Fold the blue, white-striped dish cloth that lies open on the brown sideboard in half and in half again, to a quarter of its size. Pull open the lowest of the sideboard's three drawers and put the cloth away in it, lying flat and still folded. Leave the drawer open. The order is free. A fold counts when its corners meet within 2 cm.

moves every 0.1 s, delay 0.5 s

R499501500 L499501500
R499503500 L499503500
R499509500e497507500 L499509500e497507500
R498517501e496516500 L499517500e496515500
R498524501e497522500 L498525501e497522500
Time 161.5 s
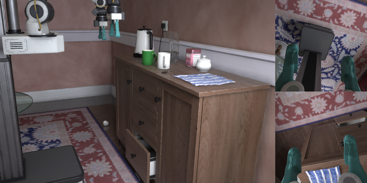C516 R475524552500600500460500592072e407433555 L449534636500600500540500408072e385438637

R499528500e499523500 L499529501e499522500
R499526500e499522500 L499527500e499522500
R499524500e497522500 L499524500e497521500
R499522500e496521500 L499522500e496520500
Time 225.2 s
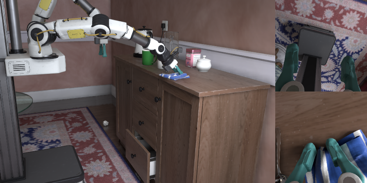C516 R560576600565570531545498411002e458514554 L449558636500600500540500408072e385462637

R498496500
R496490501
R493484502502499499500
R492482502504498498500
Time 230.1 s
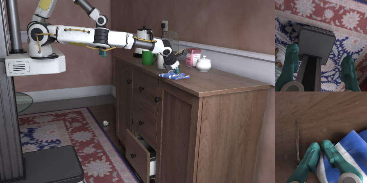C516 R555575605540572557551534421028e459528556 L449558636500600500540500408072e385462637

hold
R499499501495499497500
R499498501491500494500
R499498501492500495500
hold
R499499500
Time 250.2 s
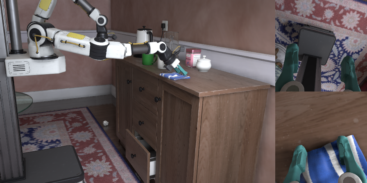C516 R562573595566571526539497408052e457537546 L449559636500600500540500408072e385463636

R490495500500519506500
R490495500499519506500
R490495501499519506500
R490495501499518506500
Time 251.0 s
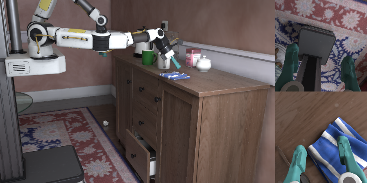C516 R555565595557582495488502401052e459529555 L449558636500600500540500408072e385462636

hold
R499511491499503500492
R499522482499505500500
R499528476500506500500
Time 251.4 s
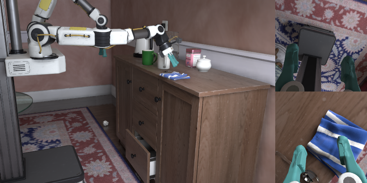C516 R553563595551585486472501404052e459526560 L449558636500600500540500408072e385462636

R499527477500506501500
R499517485
hold
hold
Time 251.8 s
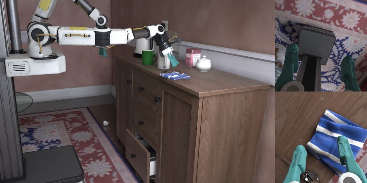C516 R553567591551585483469500405052e459528559 L449558636500600500540500408072e385462636

hold
hold
hold
hold
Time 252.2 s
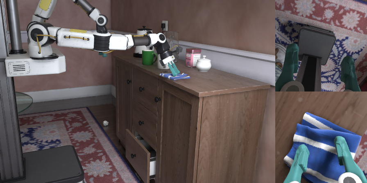C516 R553575585549585481464500407044e459531556 L449558636500600500540500408072e385462636

R498501500
R498502500
R499503500
R499504500
R499505501500500499500
R498505501
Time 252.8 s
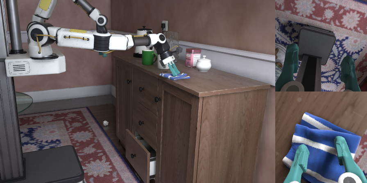C516 R553575585549585481464500407044e459531556 L449558636500600500540500408072e385462636

R498505500
R499505500
R499500500
hold
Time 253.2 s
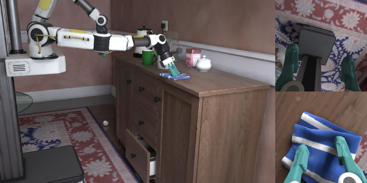C516 R553576585549585481464500407044e459532556 L449558636500600500540500408072e385462636

hold
hold
hold
hold
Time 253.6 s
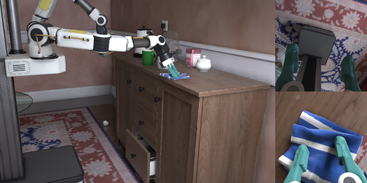C516 R553577585550585481464500407044e458532556 L449558636500600500540500408072e385462636

hold
R498502500500495500500
R498502500500488500500
R497502500500479500500
R497502499500472500500
R496502499500468500500
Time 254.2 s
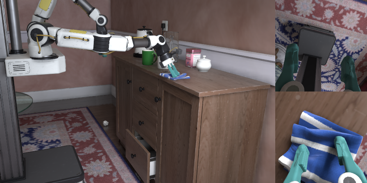C516 R553577585550585481464500407044e458532556 L449558636500600500540500408072e385462636

R496502500500467500500
R496502500500467500500
R496502500500467500500
R496502500500467500500
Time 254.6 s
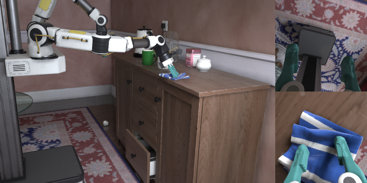C516 R552577585553585491484500401044e458534547 L449558636500600500540500408072e385462636

R495502500500467500500
R495502500500467500500
R495502500500467500500
R496502500500467500500
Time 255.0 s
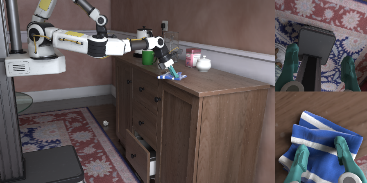C516 R551577585551585515528500404044e456536538 L449558636500600500540500408072e385463636

R496502500499468500500
R496503501499475500500
R494503501500482500500e507480544
R495502501500490500500e503484533 Le497499500
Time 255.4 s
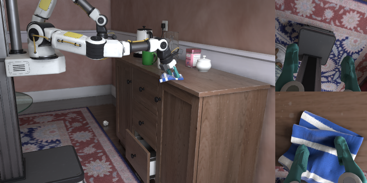C516 R549577585537585538572500430044e456537539 L449558636500600500540500408072e385463636

Re502490517
R497502501499499500500
hold
hold
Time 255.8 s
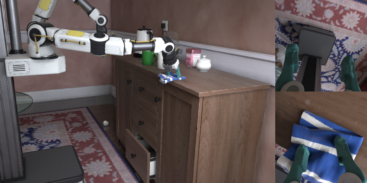C516 R549577584523585548591499458044e459531552 L449558636500600500540500408072e385462636

hold
hold
hold
hold
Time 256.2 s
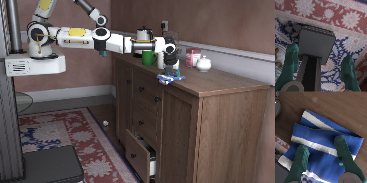C516 R548577585520585550593500463044e459529556 L449558636500600500540500408072e385462636

R499493500
R499485500
R499481501
R499482500
R497487498500501498500
R491491497500501497500e494524453
R486495496500501496500
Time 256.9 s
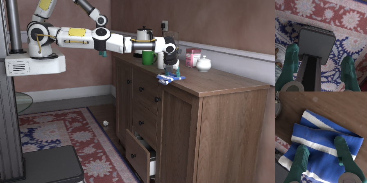C516 R548575585520585549593500463044e459528556 L449558636500600500540500408072e385462636

R485496497501501496500
R487495497501501496500
R488495497501501496500
R488495496499501495500
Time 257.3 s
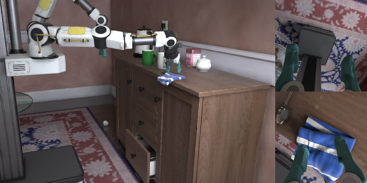C516 R548569584521585549593498462044e458532546 L449558636500600500540500408072e385462636

R484497494494498484500
R479498492487495472500
R475498491483492465500
R475499492482491462500e461528467
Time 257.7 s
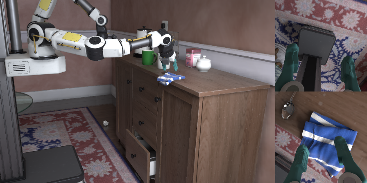C516 R543566582528583549592492461044e454539534 L449558636500600500540500408072e385462636

R478505494482491462500e460531476
R483512496483491462500e458533484
R490525498484489463500e459535493
R496536500485488464500e461536503
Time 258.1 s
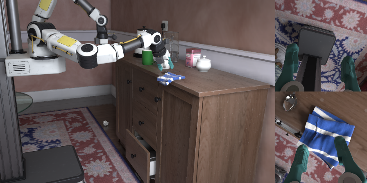C516 R535565579553575539585457469044e443548519 L449558636500600500540500408072e385462636

R499536501488490471500
R499527501492493479500
R499515501496496488500
hold
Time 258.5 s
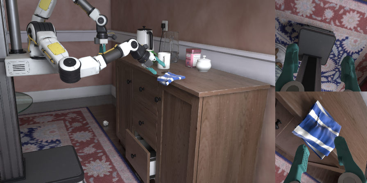C516 R529569576582547534551414494044e426563511 L449558636500600500540500408072e385462636

hold
hold
Re504492494
Re510481485
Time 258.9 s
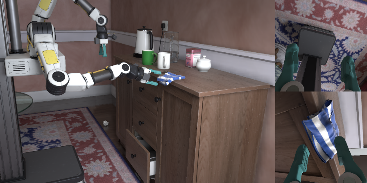C516 R528580577589523539521403509044e416573515 L449558636500600500540500408072e385462636

Re515470479
Re518465478
Re519462480
Re520460483
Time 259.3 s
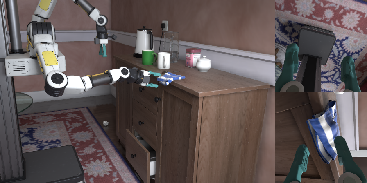C516 R528581577589523539521403509044e416572514 L449558636500600500540500408072e385462636

Re521457487
R499501500500500500500e523452490
R499501500e524449494
Re525448500
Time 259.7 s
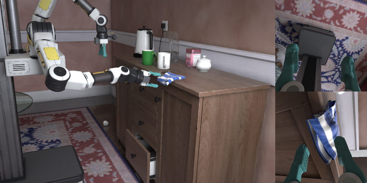C516 R528581577589523539521403509044e422561507 L449558636500600500540500408072e385462636

Re526443506
Re528441514
Re527442522 Le497499500
Re526444531
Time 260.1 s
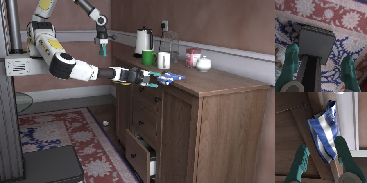C516 R528581577589523539521403510044e431544503 L449558636500600500540500408072e385462636

Re524446538
Re521453544
Re516461543
hold
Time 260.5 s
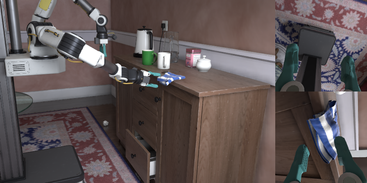C516 R528581577589523540520403510044e441524509 L449559636500600500540500408072e384463636

hold
hold
R499501500
hold
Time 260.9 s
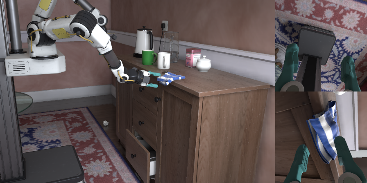C516 R528580577589522540520403510044e450506525 L449558636500600500540500408072e385462636

R499501501500500498524
R500501500503500493500
R503501500505500490500
R506501502504500490500
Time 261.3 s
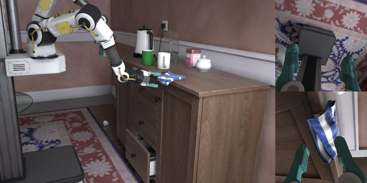C516 R528581577589523539521403509044e450505527 L449558636500600500540500408072e385462636

R510501505503500492500
R514500507
R517499508
R515497507
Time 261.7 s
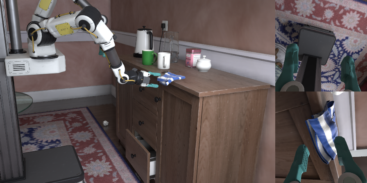C516 R529581577590515540513401506044e451509526 L449558636500600500540500408072e385462636

R511497506
R506497503
R503498502
R501499501
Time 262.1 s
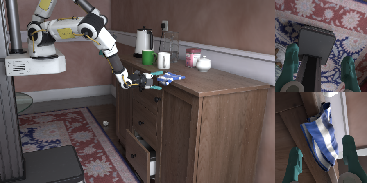C516 R535581579591507540507400503068e453514528 L449558636500600500540500408072e385462636

hold
hold
R499500500500500500460
R499500500500500500460
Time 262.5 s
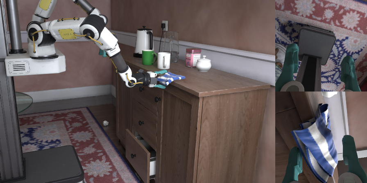C516 R538579581591507540507400503068e454515530 L449558636500600500540500408072e385462636

R499500501500500500460
hold
R499501501500500500460
R499501500500500500490
R499500500500500500490
R499500500500500499490
